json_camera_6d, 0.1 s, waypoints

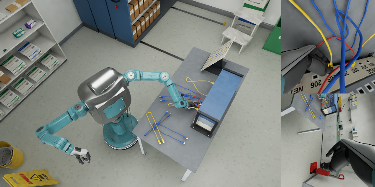R -373 464 1335, 16 90 41, 98 -17 0, 15, tips 15 26 124, 15 68 126, 6 44 74. L 542 97 1861, 98 -19 2, -9 -52 -85, 0, tips 13 -37 124, 16 -58 125, 7 -45 63. Base. Camera 2526, -9 -52 -85
{"right": {"position": [-0.373, 0.464, 1.335], "rotation": [-0.073, -0.399, 0.914, 0.985, -0.175, 0.002], "gripper": 0.015, "thumb": [0.015, 0.026, 0.124], "index": [0.015, 0.068, 0.126], "middle": [0.006, 0.044, 0.074]}, "left": {"position": [0.542, 0.097, 1.861], "rotation": [-0.176, -0.830, 0.530, -0.087, -0.523, -0.848], "gripper": 0.000, "thumb": [0.013, -0.037, 0.124], "index": [0.016, -0.058, 0.125], "middle": [0.007, -0.045, 0.063]}, "base": [0.000, 0.000, 0.000]}

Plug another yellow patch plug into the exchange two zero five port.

{"right": {"position": [-0.373, 0.464, 1.335], "rotation": [-0.073, -0.399, 0.914, 0.985, -0.175, 0.003], "gripper": 0.014, "thumb": [0.015, 0.025, 0.124], "index": [0.015, 0.068, 0.126], "middle": [0.006, 0.044, 0.074]}, "left": {"position": [0.550, 0.098, 1.860], "rotation": [-0.174, -0.808, 0.563, -0.051, -0.563, -0.825], "gripper": 0.000, "thumb": [0.016, -0.051, 0.119], "index": [0.018, -0.043, 0.119], "middle": [0.007, -0.045, 0.062]}, "base": [0.000, 0.000, 0.000]}
